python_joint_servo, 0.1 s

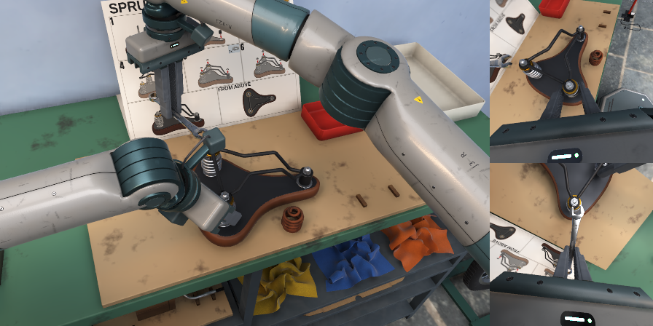R joints 103 -7 -89 37 -82 100 -155, 741 62 137, 0 0 -100, -35 94 0, 12. L joints 93 41 -85 130 80 -63 29, 519 32 78, 25 -51 -82, -90 -44 0, 37. Torso joints 590. Base. Camera 109 207 676, 61 -31 -73, -38 -92 8
right.servo_j([1.790, -0.127, -1.545, 0.651, -1.436, 1.740, -2.703])
right.gripper.move(0.012)
left.servo_j([1.629, 0.718, -1.488, 2.274, 1.399, -1.094, 0.503])
left.gripper.move(0.037)
torso.move(0.590)
base.move(0.000, 0.000, 0.000)

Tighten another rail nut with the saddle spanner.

right.servo_j([1.769, -0.122, -1.553, 0.675, -1.447, 1.718, -2.700])
right.gripper.move(0.000)
left.servo_j([1.626, 0.722, -1.487, 2.276, 1.394, -1.090, 0.507])
left.gripper.move(0.028)
